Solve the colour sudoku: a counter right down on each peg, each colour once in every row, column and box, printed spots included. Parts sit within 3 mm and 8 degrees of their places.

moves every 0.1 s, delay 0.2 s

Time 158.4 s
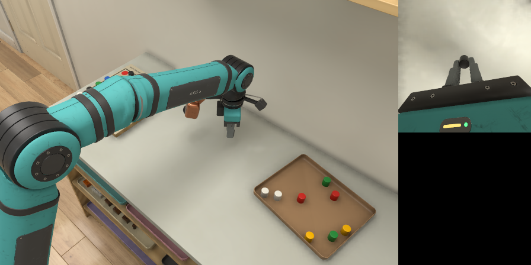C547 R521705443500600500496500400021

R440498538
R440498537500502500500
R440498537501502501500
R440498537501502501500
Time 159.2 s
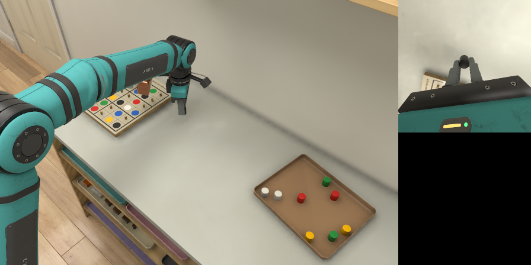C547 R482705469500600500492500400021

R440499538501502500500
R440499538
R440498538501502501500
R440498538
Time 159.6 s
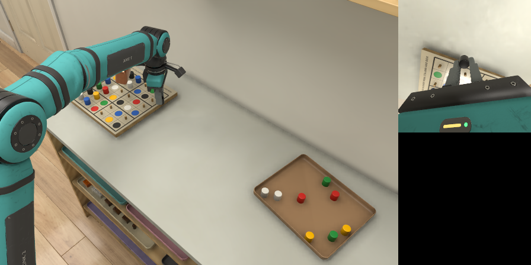C547 R465705480500600499490499401021

R440498538501502501500
R441501536
R445502534500502500500
R454505528
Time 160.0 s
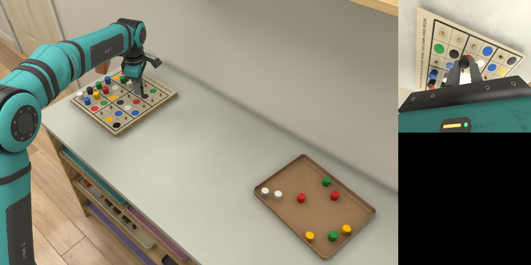C547 R442705494500600500487500401021

R465508522
R479506513
hold
R496500501
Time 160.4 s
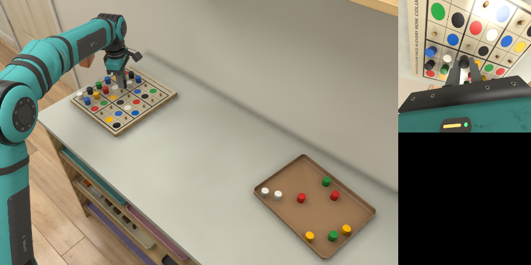C547 R426707504500600499486499401021

R499499499
hold
hold
hold
hold
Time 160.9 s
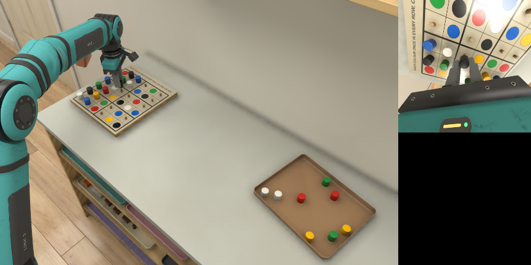C547 R424708506500600500486500401021

R501498497
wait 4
R499499499
R499501499
R499504499
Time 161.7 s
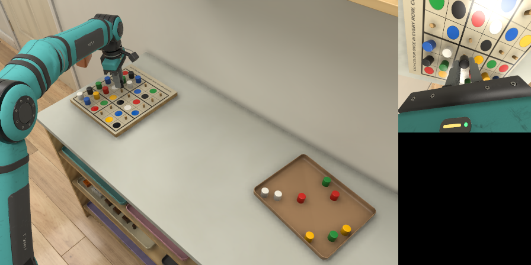C547 R424708506500600500486500401021

R499506499
R500506499
R500506499
R500505499
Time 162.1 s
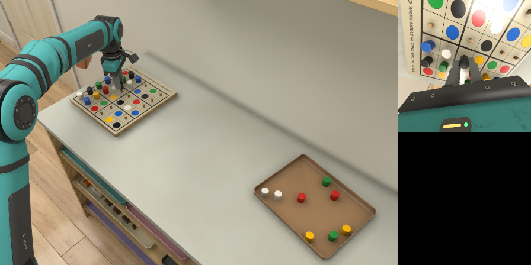C547 R424710506500600500486500401021

R499506499
R499506499
R500506498
R500505498
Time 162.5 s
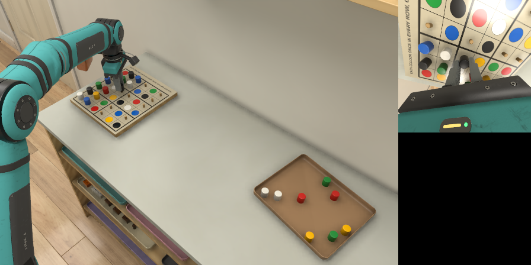C547 R424712506500600500486500401021

R500505498
hold
hold
hold
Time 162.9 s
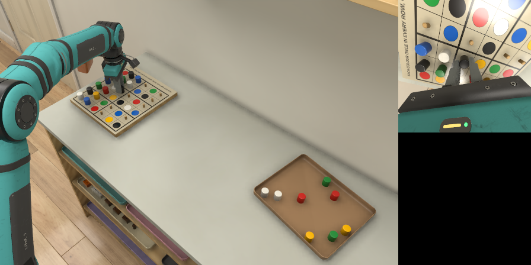C547 R424715506500600500486500401021

R500499499500501500510
R500499499500501500509
hold
hold
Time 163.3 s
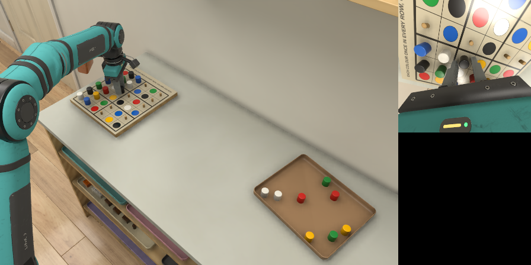C547 R424715506500600500485500401031

R500494499
R500482498
R506472493
R520470481
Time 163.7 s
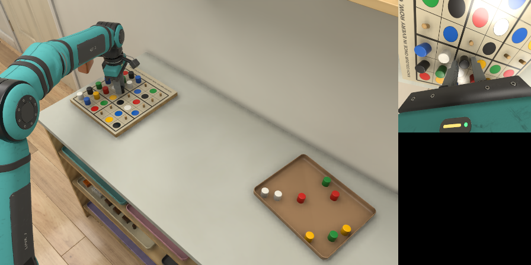C547 R424715506500600500485500401030

R535476468
R546485459500501500500
R551492455500502500500
R552496453500503500500
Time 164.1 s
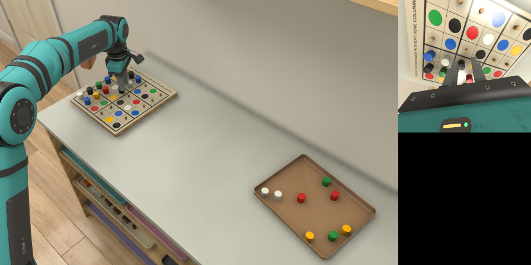C547 R431706499500600500485500401030

R553498453
R553498453500503499500
R553498453
R553498453500503499500
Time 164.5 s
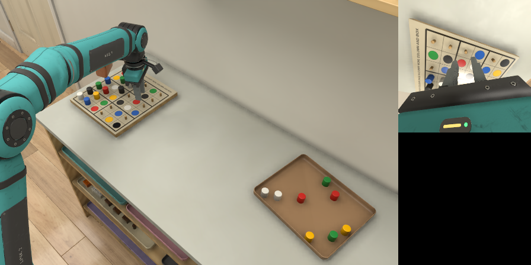C547 R446705487499600500482500402030

R553498453
R553499453500503500500
R553499453
R553499452500503500500
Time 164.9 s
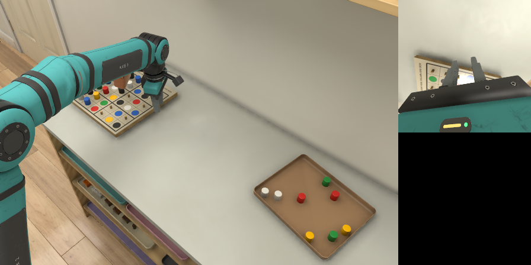C547 R466705470500600500480500402030

R553499452
R553498453499503499500
R553498453
R553499453499503499500
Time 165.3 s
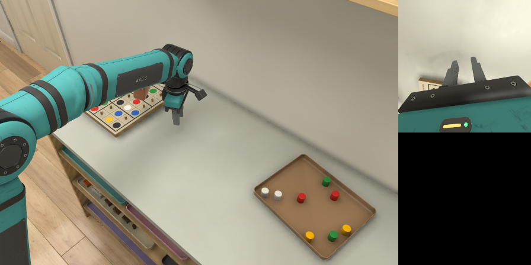C547 R484705455499600501477501403030

R553499453
R553498453500503500500
R553498453
R553498453500503499500
